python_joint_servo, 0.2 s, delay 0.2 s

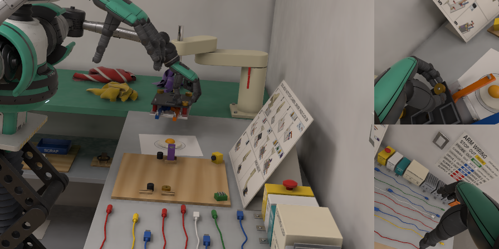R joints 13 99 34 94 98 -95 9, 393 -472 456, 0 0 -100, 100 0 0, 96, tips 15 -12 123, 21 106 124, 4 106 125, -13 107 122, -28 104 102. L joints 112 94 -113 111 -105 50 -160, 467 425 133, 0 0 -100, -100 4 0, 21, tips 16 -28 124, 23 -64 125, 5 -64 125, -10 -42 57, -22 -41 52. Torso joints 291. Base. Camera 566 -1638 713, -4 95 -31, 99 7 8
right.servo_j([0.229, 1.726, 0.600, 1.634, 1.713, -1.658, 0.151])
right.gripper.move(0.096)
right.move_thumb(0.015, -0.012, 0.123)
right.move_index(0.021, 0.106, 0.124)
right.move_middle(0.004, 0.106, 0.125)
right.move_ring(-0.013, 0.107, 0.122)
right.move_little(-0.028, 0.104, 0.102)
left.servo_j([1.954, 1.643, -1.965, 1.944, -1.838, 0.875, -2.785])
left.gripper.move(0.021)
left.move_thumb(0.016, -0.028, 0.124)
left.move_index(0.023, -0.064, 0.125)
left.move_middle(0.005, -0.064, 0.125)
left.move_ring(-0.010, -0.042, 0.057)
left.move_little(-0.022, -0.041, 0.052)
torso.move(0.291)
base.move(0.000, 0.000, 0.000)

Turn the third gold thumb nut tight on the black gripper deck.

right.servo_j([0.228, 1.727, 0.599, 1.633, 1.714, -1.656, 0.151])
left.servo_j([1.908, 1.556, -1.931, 2.034, -2.186, 1.158, -2.004])
left.gripper.move(0.031)
left.move_thumb(0.015, -0.022, 0.124)
left.move_index(0.023, -0.070, 0.125)
left.move_middle(0.006, -0.070, 0.125)
left.move_ring(-0.010, -0.040, 0.061)
left.move_little(-0.021, -0.039, 0.057)
